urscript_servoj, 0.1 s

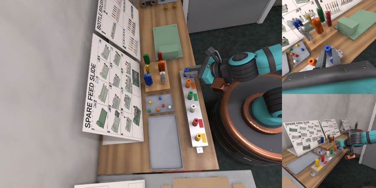R joints 18 -24 140 -63 25 -104, 489 -224 77, 59 -58 -57, -70 -71 0, 19. Camera 709 144 731, 3 -46 -89, -94 29 -18
servoj([0.3099, -0.4238, 2.4425, -1.0928, 0.4307, -1.8066])
rq_move(211)

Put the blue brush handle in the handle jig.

servoj([0.3106, -0.4197, 2.4463, -1.1018, 0.4293, -1.7968])
rq_move(255)
